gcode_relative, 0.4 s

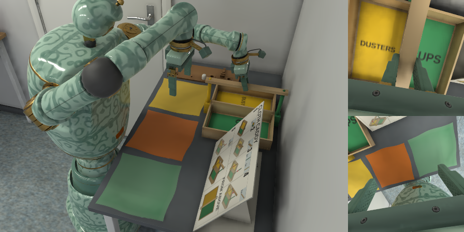R 412 11 398, 0 0 -100, 0 -100 0, 110. L 567 376 180, 30 4 -95, 12 -99 0, 25. Base. Camera 714 -743 971, -30 69 -66, 92 39 0

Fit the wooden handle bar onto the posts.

T2 G91 G1 X0.1 Y-0.3 Z-5.2 A0.0 B0.0 C0.0 S0.2
